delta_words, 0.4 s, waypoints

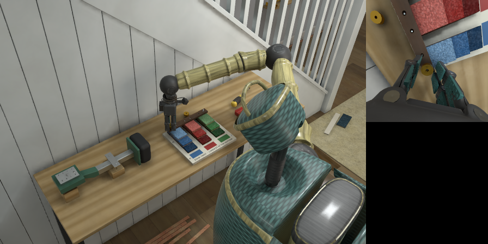R -53 1211 1303, 0 100 0, -1 0 -100, 36. Camera 1289, 0 68 74, 100 -1 0

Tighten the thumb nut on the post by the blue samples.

R near 1 ccw 47
